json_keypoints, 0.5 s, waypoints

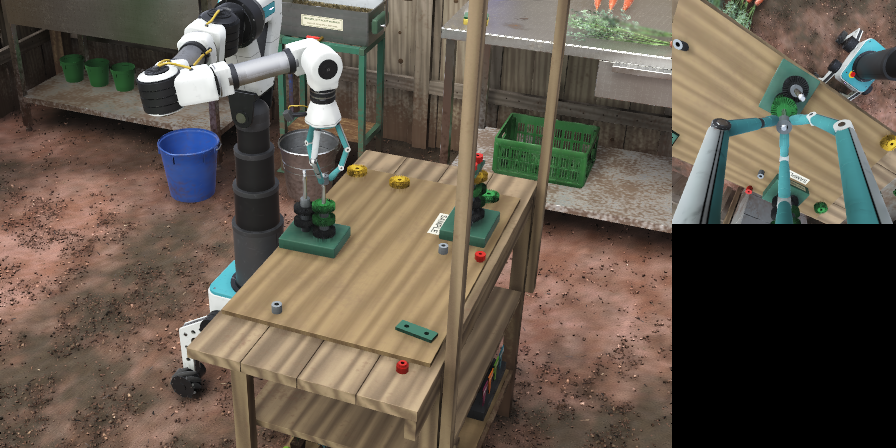R 413 -408 202, 0 0 -100, -4 100 0, 17, tips 0 -15 198, 13 8 198, -13 8 198. Base. Camera 1268 -2302 1290, -34 79 -51, 92 40 0
{"arm": {"points": [412.4, -408.5, 321.7, 413.3, -427.0, 201.7, 411.8, -389.8, 201.8], "thumb": [0.0, -14.6, 198.1], "index": [12.9, 7.9, 198.2], "middle": [-12.9, 8.2, 198.3]}, "base": [0.0, 0.0, 0.000]}

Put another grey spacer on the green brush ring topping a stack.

{"arm": {"points": [411.5, -408.2, 267.5, 412.0, -419.1, 147.5, 411.1, -397.0, 147.5], "thumb": [0.0, 3.7, 191.9], "index": [-14.1, -6.9, 186.2], "middle": [13.9, -7.3, 185.5]}, "base": [0.0, 0.1, 0.000]}
